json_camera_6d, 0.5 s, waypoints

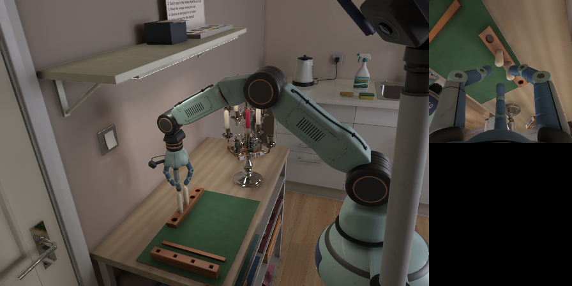R -131 152 1145, 5 90 43, -4 -43 90, 35, tips 0 -25 146, 22 13 146, -22 13 146. Base. Camera 775, -4 -90 -43
{"arm": {"position": [-0.131, 0.152, 1.145], "rotation": [-0.998, 0.068, -0.014, -0.042, -0.432, 0.901], "gripper": 0.035, "thumb": [0.000, -0.025, 0.146], "index": [0.022, 0.013, 0.146], "middle": [-0.022, 0.013, 0.146]}, "base": [0.000, 0.000, 0.000]}

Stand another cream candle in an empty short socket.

{"arm": {"position": [-0.136, 0.165, 1.146], "rotation": [-0.998, 0.057, -0.009, -0.033, -0.431, 0.902], "gripper": 0.035, "thumb": [0.000, -0.025, 0.146], "index": [0.022, 0.013, 0.146], "middle": [-0.023, 0.014, 0.146]}, "base": [0.000, 0.000, 0.000]}
